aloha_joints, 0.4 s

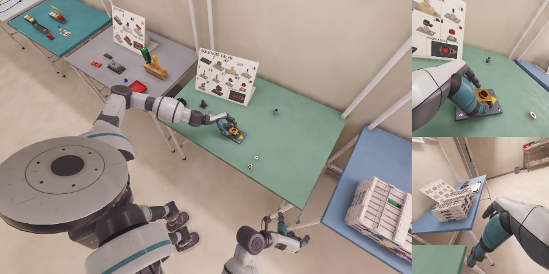R joints 10 52 -10 135 -3 -81 129, 595 -383 1004, 73 22 -65, 28 -96 0, 80, tips 22 -12 152, 21 122 154, 8 55 93. L joints 49 66 -63 112 7 -25 127, 678 239 900, 33 -72 -61, -91 -42 0, 30, tips 21 -23 153, 22 -93 155, 9 -54 92. Torso joints 525. Base. Camera 298 -295 1996, 17 46 -87, 87 -49 -9
[0.861, 1.150, -1.094, 1.955, 0.128, -0.443, 2.216, 0.26, 0.021, -0.023, 0.153, 0.022, -0.093, 0.155, 0.009, -0.054, 0.092, 0.180, 0.905, -0.170, 2.358, -0.045, -1.416, 2.246, 0.67, 0.022, -0.012, 0.152, 0.021, 0.122, 0.154, 0.008, 0.055, 0.093, 0.525, 0.000, 0.000, 0.000]

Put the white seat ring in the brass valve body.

[0.988, 1.115, -1.171, 2.032, 0.256, -0.544, 2.098, 0.20, 0.021, -0.027, 0.153, 0.022, -0.088, 0.155, 0.009, -0.054, 0.092, 0.232, 0.877, -0.322, 2.376, -0.065, -1.295, 2.172, 0.48, 0.022, 0.002, 0.154, 0.021, 0.103, 0.154, 0.008, 0.055, 0.093, 0.525, 0.000, 0.000, 0.000]
